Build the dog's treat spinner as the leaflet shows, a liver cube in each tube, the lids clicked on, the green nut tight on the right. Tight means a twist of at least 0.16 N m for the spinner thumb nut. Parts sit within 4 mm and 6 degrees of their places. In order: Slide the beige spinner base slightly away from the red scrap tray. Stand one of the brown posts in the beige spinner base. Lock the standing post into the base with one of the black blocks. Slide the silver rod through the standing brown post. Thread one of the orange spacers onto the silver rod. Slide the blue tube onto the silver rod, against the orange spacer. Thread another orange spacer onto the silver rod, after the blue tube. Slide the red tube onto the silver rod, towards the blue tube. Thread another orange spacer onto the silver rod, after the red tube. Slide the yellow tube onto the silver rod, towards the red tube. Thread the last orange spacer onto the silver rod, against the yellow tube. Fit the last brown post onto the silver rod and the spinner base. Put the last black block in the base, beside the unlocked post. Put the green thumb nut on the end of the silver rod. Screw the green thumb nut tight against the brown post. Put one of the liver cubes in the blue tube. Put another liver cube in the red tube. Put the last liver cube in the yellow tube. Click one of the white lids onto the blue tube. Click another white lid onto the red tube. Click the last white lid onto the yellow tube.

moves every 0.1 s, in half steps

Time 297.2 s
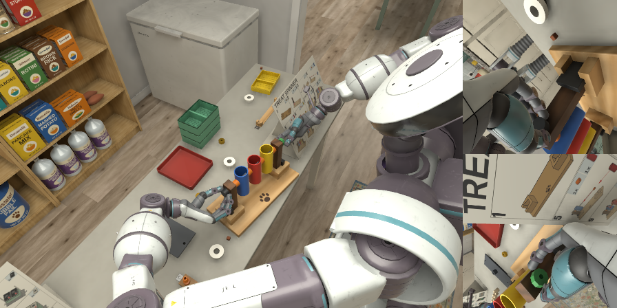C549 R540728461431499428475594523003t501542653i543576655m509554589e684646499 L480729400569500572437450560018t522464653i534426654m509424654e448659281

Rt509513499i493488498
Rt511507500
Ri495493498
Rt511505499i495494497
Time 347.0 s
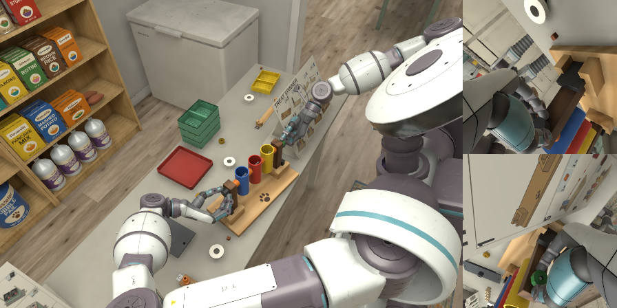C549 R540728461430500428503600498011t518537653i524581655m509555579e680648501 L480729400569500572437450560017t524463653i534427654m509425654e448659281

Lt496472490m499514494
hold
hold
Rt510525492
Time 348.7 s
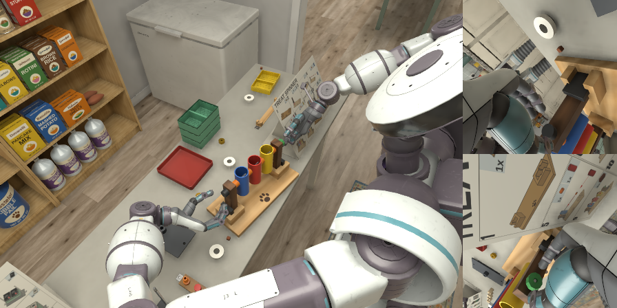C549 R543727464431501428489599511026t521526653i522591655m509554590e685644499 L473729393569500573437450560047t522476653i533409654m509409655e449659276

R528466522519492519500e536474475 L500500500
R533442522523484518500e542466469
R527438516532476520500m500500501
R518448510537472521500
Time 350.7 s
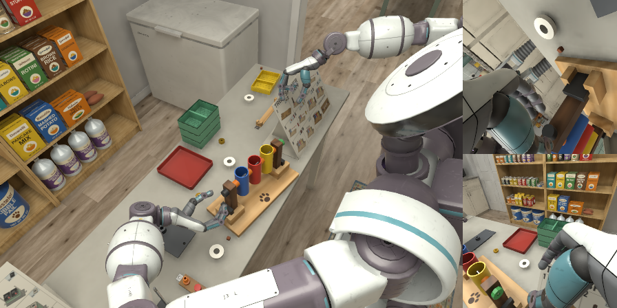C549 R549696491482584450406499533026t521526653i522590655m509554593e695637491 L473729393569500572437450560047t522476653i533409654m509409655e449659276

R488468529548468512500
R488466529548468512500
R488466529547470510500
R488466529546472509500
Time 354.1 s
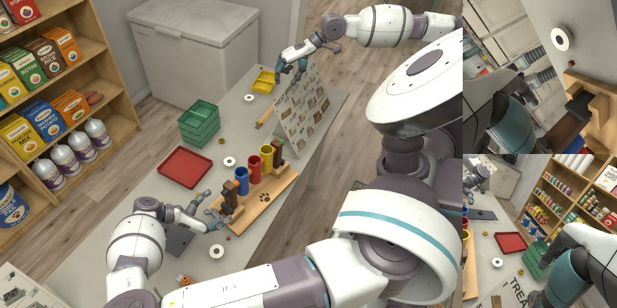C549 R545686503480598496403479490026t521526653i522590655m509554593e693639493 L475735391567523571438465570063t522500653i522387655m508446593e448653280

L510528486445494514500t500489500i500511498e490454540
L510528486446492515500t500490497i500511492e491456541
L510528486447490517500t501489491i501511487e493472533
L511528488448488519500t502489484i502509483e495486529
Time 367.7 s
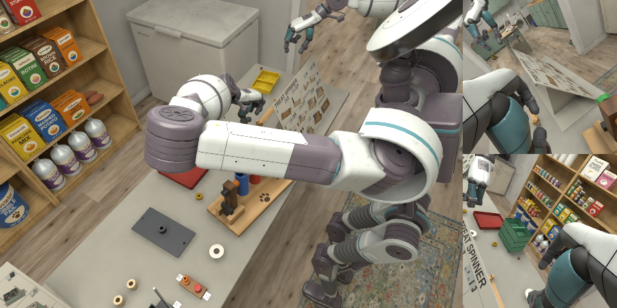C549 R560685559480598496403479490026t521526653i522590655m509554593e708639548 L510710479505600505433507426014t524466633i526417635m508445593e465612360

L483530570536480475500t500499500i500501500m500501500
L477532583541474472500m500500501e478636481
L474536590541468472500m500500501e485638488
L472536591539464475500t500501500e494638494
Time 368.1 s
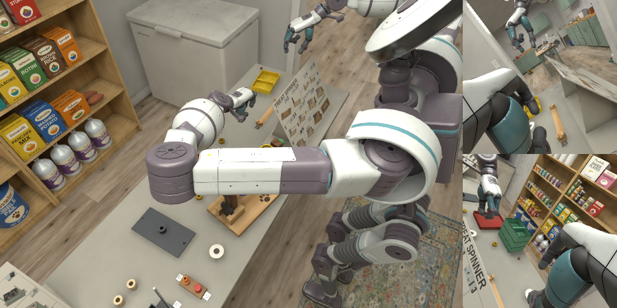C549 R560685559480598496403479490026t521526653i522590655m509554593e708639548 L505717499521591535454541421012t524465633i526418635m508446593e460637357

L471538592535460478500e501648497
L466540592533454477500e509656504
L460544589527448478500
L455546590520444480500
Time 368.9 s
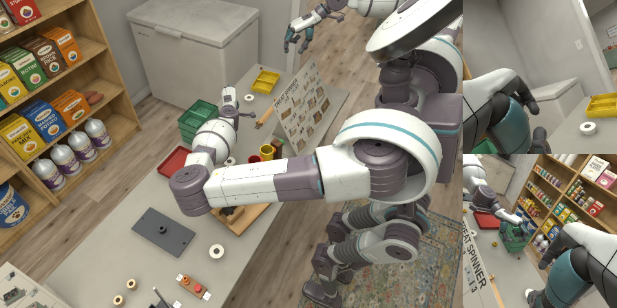C549 R560685559480598496403479490026t521526653i522590655m509554593e708639548 L488734535505577563525561424013t524465633i526418635m508446593e465678372

L457554567484444489500
L459556559476446489500
L462554548469448491500
L465556539464450492500e524462617
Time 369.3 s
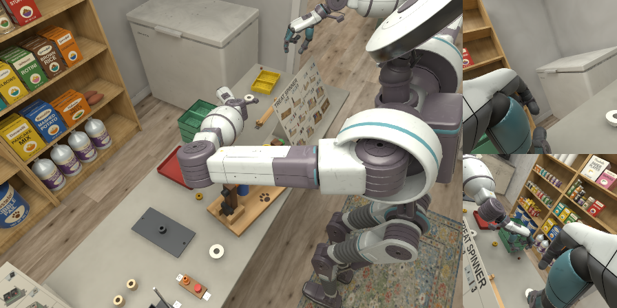C549 R560686559480598496403480490026t521526653i522590655m509554593e708639549 L479746545492587549556544430013t524465633i526418635m508446593e467675393

L467554530461454491500e530462614
L467556523459456491500e536470610
L468558513458458489500e540484600
L471560507458460486500e543496591
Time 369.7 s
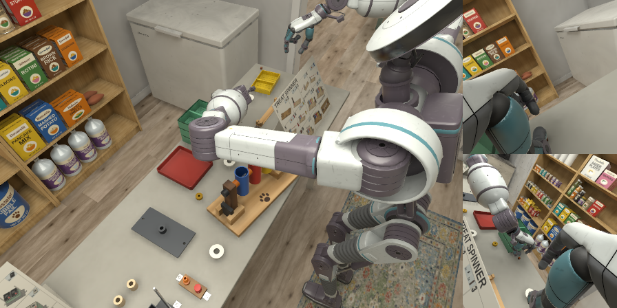C549 R560686559480598496403479490026t521526653i522590655m509554593e708638549 L472759548489597520579521442013t524465633i526418635m508446593e474670414

L474550500464468487500e540504574
L481538500472476489500e533506555
L489520498484484494500
hold
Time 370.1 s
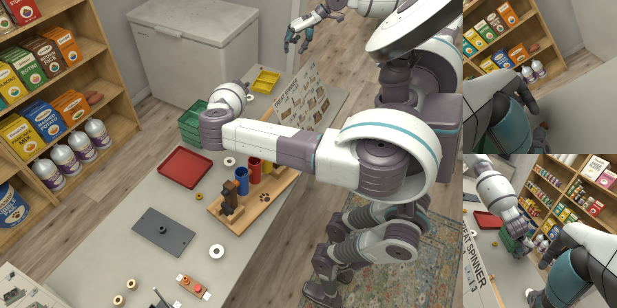C549 R560686559480598495403479490026t521526653i522590655m509554593e708639549 L469766547495600503588506452013t524465633i526418635m508446593e480671425

L497498499
hold
hold
hold
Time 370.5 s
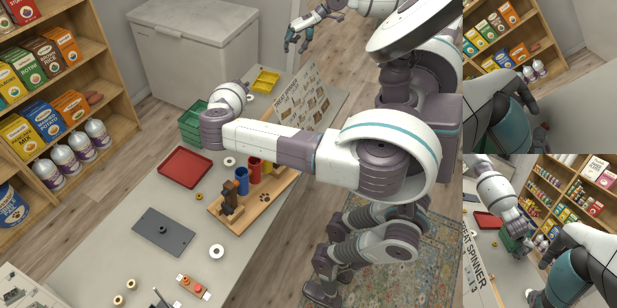C549 R560686559480598496403479490026t521526653i522590655m509554593e708639548 L469766547495600503588506453013t524465633i526418635m508446593e480671426

L496516500500496500500
L490530499500494500500
L490540499500494500500
L494532502500496500500
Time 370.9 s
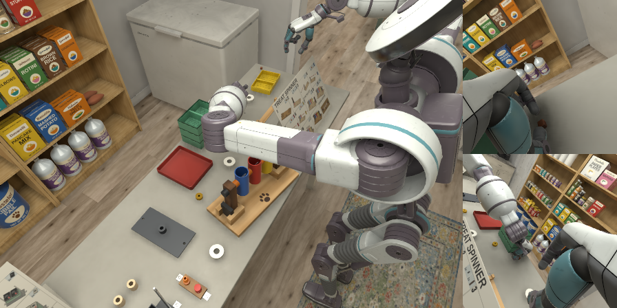C549 R560686559480598496403479490026t521526653i522590655m509554593e708639548 L467771547495600503589506456013t524465633i526418635m508446593e482675427

L498520501
hold
hold
L500500500
hold
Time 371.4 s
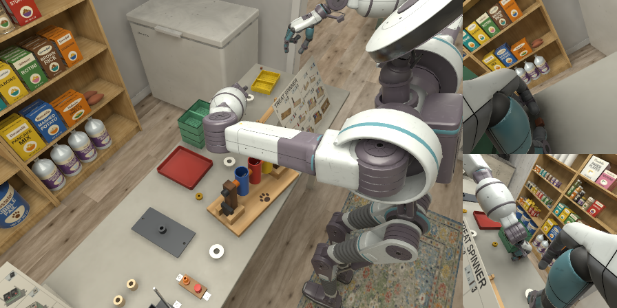C549 R560685559480598496403479490026t521526653i522590655m509554593e708639548 L467773547495600503590506456013t524465633i526418635m508446593e483677427

L500504500
L500508500e502498503
L500510500
L500508500
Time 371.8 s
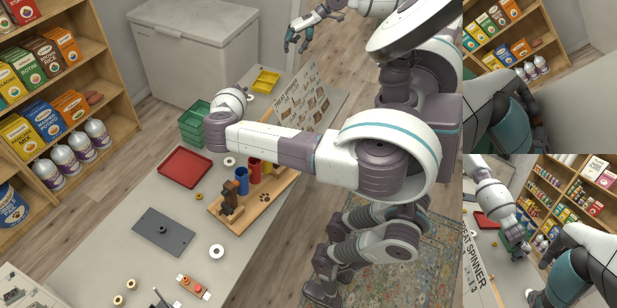C549 R560686559480598496403479490026t521526653i522590655m509554593e708639548 L467775547495600503590506456013t524465633i526418635m508446593e483677428

L500508500
L500500500
hold
hold
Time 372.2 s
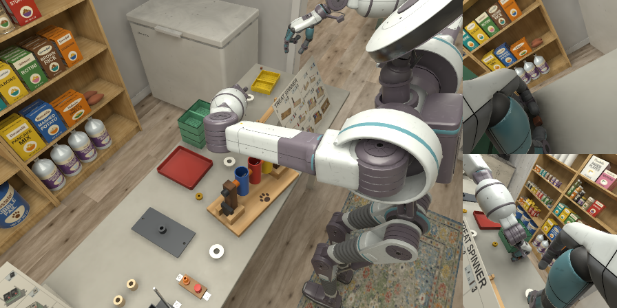C549 R560686559480598496403479490026t521526653i522590655m509554593e708639548 L467775547495600503590506456013t524465633i526418635m508446593e484677428

Lt500500501
hold
L499500498
Lt500499500i500502500
Lt500496500i501505500
hold
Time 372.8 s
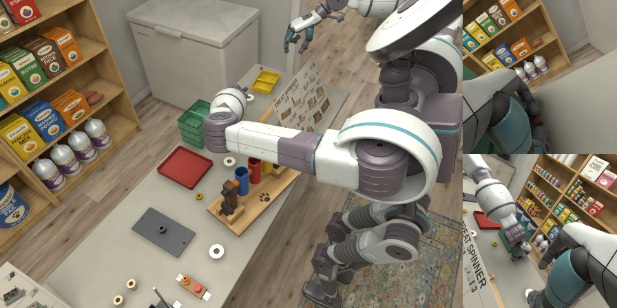C549 R560686559480598496403479490026t521526653i522590655m509554593e708639548 L467774547495600503590506456009t524463633i526421635m508446593e483677427

Li501505500
Lt500498500i500505500
Li500505500
Lt500498500i500505500
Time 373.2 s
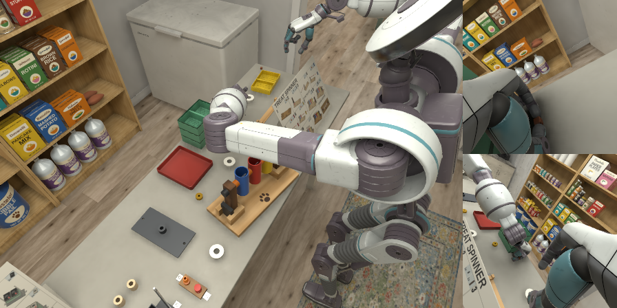C549 R560686559480598496403479490026t521526653i522590655m509554593e708639548 L467775547495600503590506456004t524460633i527427635m508446593e483677427

Lt500497500i501505500
Lt500496500i501505500
Lt500499499i500501499
Lt500497498i500503498m500500497
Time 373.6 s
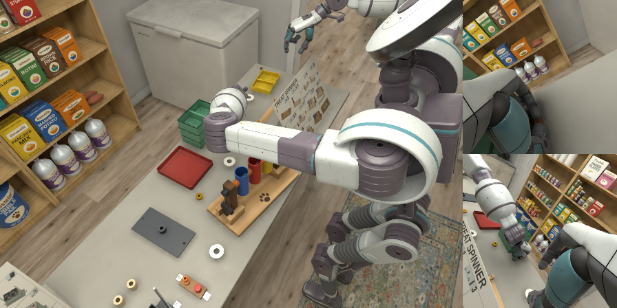C549 R560686559480598496403479490026t521526653i522590655m509554593e708639548 L467774547495600503590506456001t524459633i527429636m508446593e483677427

Lt501495497i501505496m500501496
hold
Lt501494498i501506498m500500496
Lt501494498i501506498m500500496
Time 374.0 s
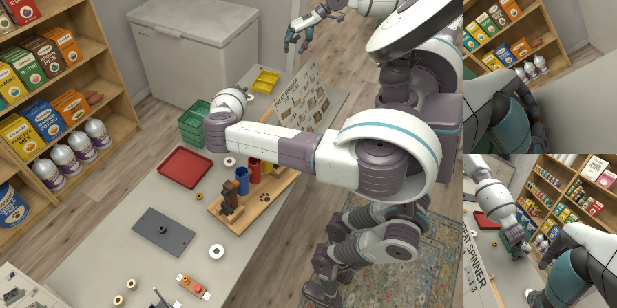C549 R560686559480598496403479490026t521526653i522590655m509554593e708639548 L467775547495600503590506456000t524458632i527430635m509446588e483677427

Lm500500496
Lm500500496
hold
Lm500500496
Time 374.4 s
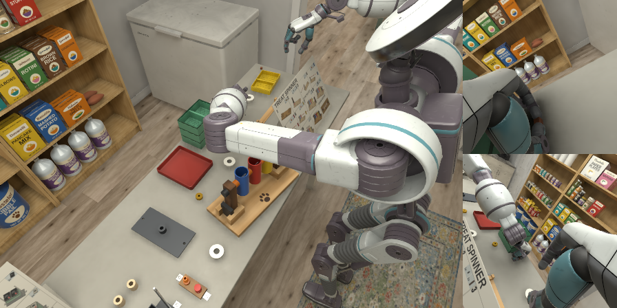C549 R560686559480598496403479490026t521526653i522590655m509554593e708639548 L467775547495600503590506456000t524458633i527431635m509446583e483677427

L500496500
L500476500m500499497
L503454498497504499500
L522436491493516497500e477452482
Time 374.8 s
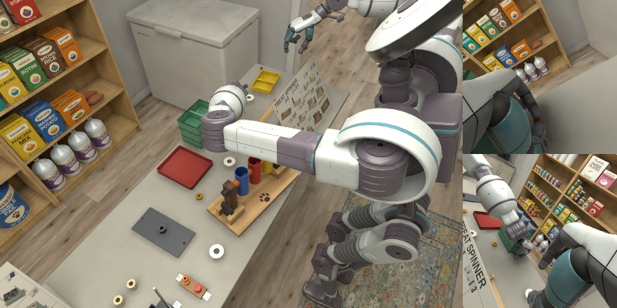C549 R560686559480598496403479490026t521526653i522590655m509554593e708639548 L468768546495600502589505454000t524458633i527431635m509445580e482674426

L544432479490530495500m500499499e468442473
L560430467486542490500e464436461
L567438453483550487500e461440454
L567442441483554487500e460440445
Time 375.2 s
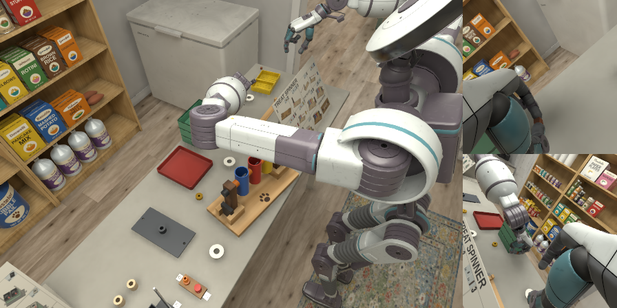C549 R560686559480598495403479490026t521526653i522590655m509554593e708639548 L480755539500600493571495430001t524458633i527431635m509444579e475662419

L562448430483556487500e463446438
L553448419484554486500e465448430
L546448412486552485500e466450424
L539454404489548486500e468456419
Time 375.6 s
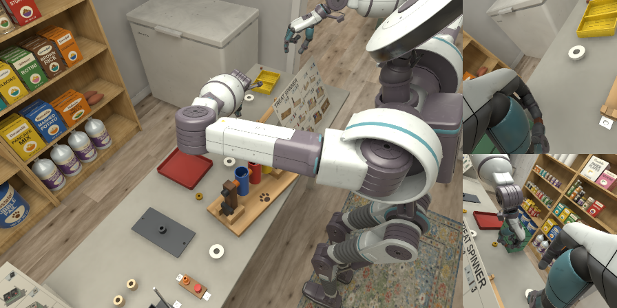C549 R560686559480598495403479490026t521526653i522590655m509554593e708639548 L491745522502598482540483410001t524458633i527431635m509444579e468651405

L531452403490546488500
L525450401491544486500
L524452400494544487500
L520454397499542487500
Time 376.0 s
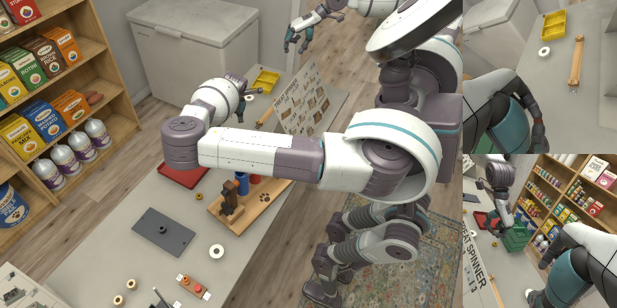C549 R560686559479598495403479490026t521526653i522590655m509554593e708639548 L497735501503597478509478403001t524458633i527431635m509444579e462644387

L517454397499542487500e486480395
L516452398501542487500e490482395
L515454396502540489500e494488390
L514456394505538490500e500498384
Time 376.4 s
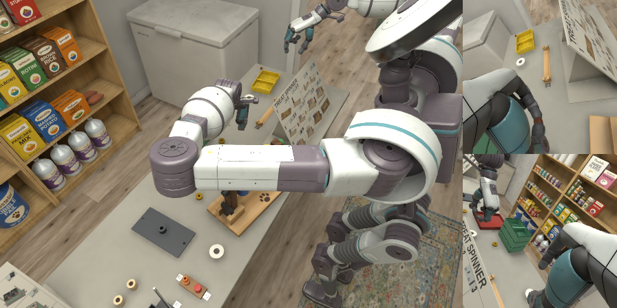C549 R560686559480598495403479490026t521526653i522590655m509554593e708639548 L500725480503598479479480404001t524458633i527431635m509444579e460641364

L514452394508538490500e507500380
L514454394511538491500e513506375
L514458392514538491500e520512374
L511458391516538495500e527512371
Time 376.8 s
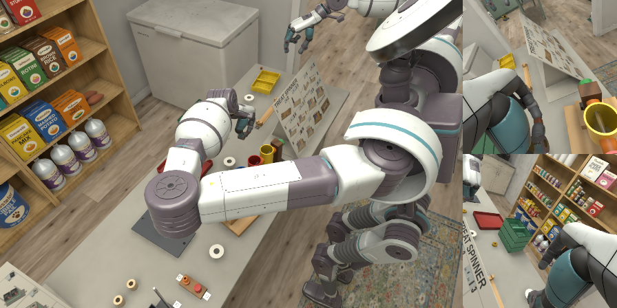C549 R560686559479598495403479490026t521526653i522590655m509554593e708638548 L503716459503599489453491412001t524458633i527431635m509444579e462641339

L510460389518536495500e537516372
L510464389518536495500e546516367
L510480392518534495500e551520375
L507508422515524498500
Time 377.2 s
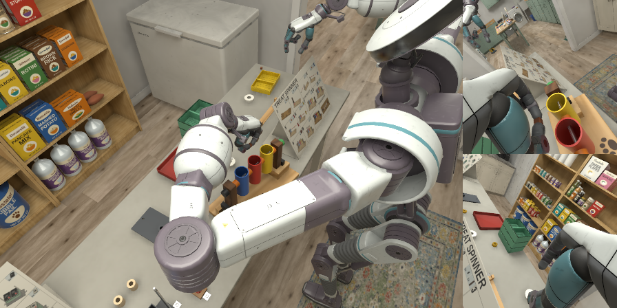C549 R560685559479598496403479490026t521526653i522590655m509554593e708638548 L506710438503600503434504425001t524458633i527431635m509444579e472645312

L503532456508512497500
L500530486
L497512499499502498500
hold
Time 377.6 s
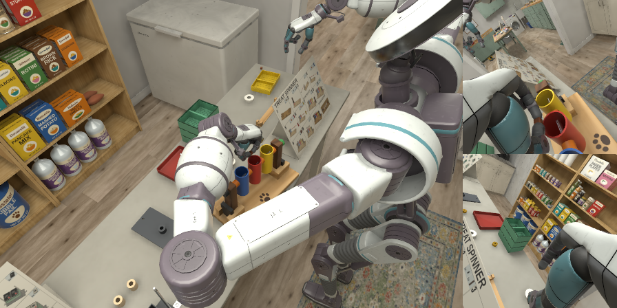C549 R560686559480598496403479490026t521526653i522590655m509554593e708639548 L506714435504600505431506428001t524458633i527431635m509444579e475648305

L502500499
hold
hold
hold
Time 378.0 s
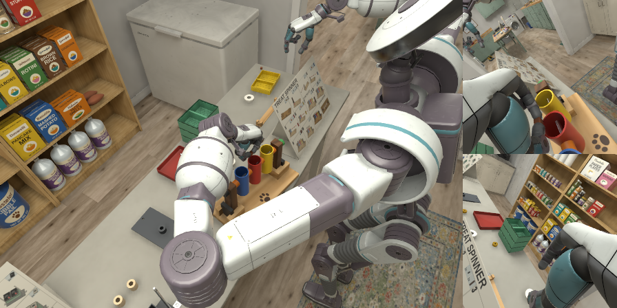C549 R560685559480598496403479490026t521526653i522590655m509554593e708639548 L506714434504600504431506428001t524458633i527431635m509444579e475648305

hold
hold
L499500498
hold
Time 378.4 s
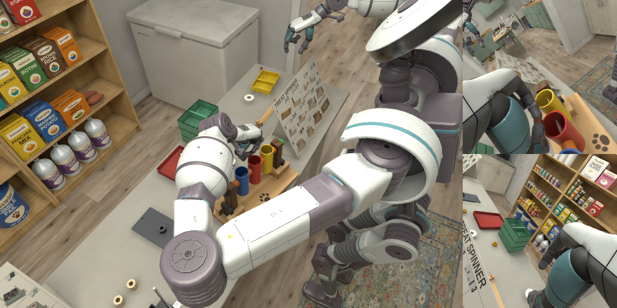C549 R560686559480598496403479490026t521526653i522590655m509554593e708639548 L506714434504600504431506428001t524458633i527431635m509444579e475648305

hold
L502508499499498498500
L504516500497496499500
L506522498497496499500
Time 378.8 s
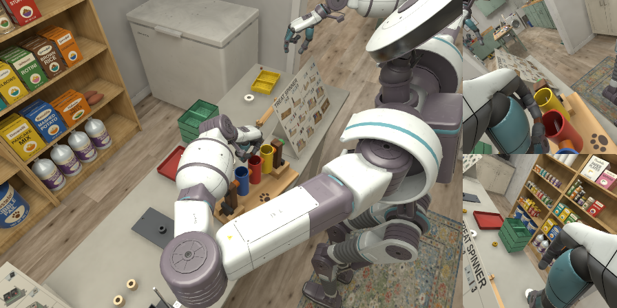C549 R560686559480598496403479490026t521526653i522590655m509554593e708639548 L507716434504600503432505427001t524458633i527431635m509444579e475648305

L506518498497498499500
hold
L500504500
hold
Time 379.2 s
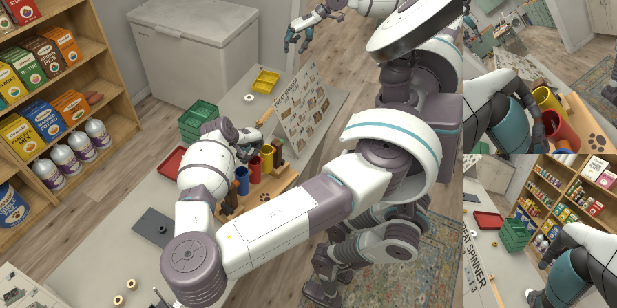C549 R560686559480598496403479490026t521526653i522590655m509554593e708639548 L507718434505600502433505426001t524458633i527431635m509444579e475649306

hold
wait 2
Lt502494499
L499498503
hold
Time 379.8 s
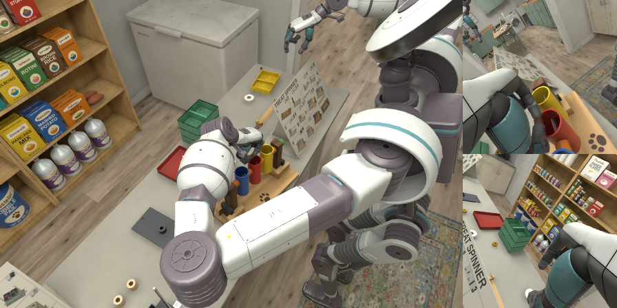C549 R560686559480598496403479490026t521526653i522590655m509554593e708639548 L507718434505600502433505426000t525458633i527430636m509444579e474649306

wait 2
Rt501499500i500502500
Rt500491502i499512502
Rt500477502i499526501
Rt501471500i500529499
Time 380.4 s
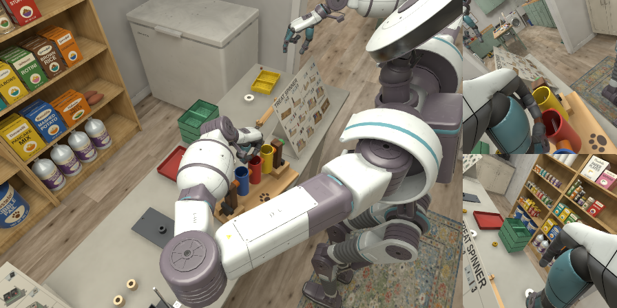C549 R560686559480598496403479490042t521516655i521603657m509554593e708639548 L507718434505600502433505426000t525458633i527430636m509444579e474649306

Rt501470497i501526496
Ri500516497
Ri500508498
hold
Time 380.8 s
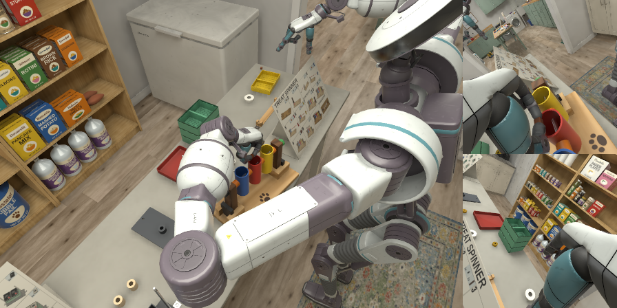C549 R560686559480598496403479490084t522487652i522630653m509554593e708639548 L507718434505600502433505426000t525458633i527430636m509444579e474649306

hold
R493516526499514503500t500507501i500497501 Lt501497499i501503498
R484532553502528506500t500511501i500495501 L500498500t500499500i500501500
R476548574501538509500t500513501i500492501 Lt500501500i500499500
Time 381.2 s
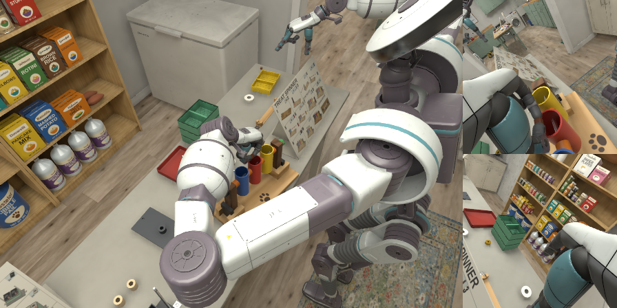C549 R559689564478597497403478499076t522493653i522625654m509554593e708638549 L507718434505600502433505426001t525458634i528430636m509444579e474649306

R471552585500542512500t500511500i500491500
R470556590501542516500t499511500i499492499 Lt500501499i500499499
R471558592503538519500t499511500 L499496498500498500500t500501500
R472560591501534521500t500510498i500495499 L498476497t500505500i499495500m500500501
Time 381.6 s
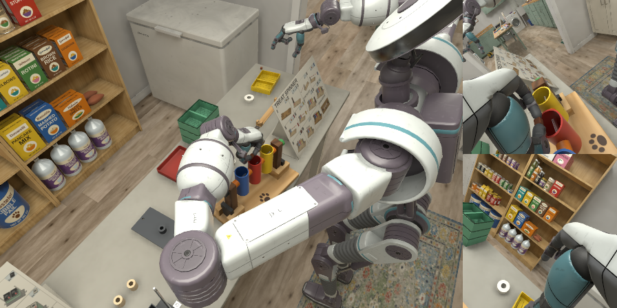C549 R552700582469595504409469526056t521507653i521612655m509554593e704640551 L507718434505600502433505426003t524460633i527428635m509444579e475649306

R472558591502528522500t501510491i500493500 L493452493500496500500t500510501i498488499m500501506e508478486
R472560591502522522500t502511484i500491496 L472438478500486500500t500509500m500502509e523474457
R472562591501516521500t502510482i501489490 L447440458502472499500t500504500i499493500m500502509e545478429
R471564589502510518500i502490486 L430450442502464499500t500499499m500500507e560488408
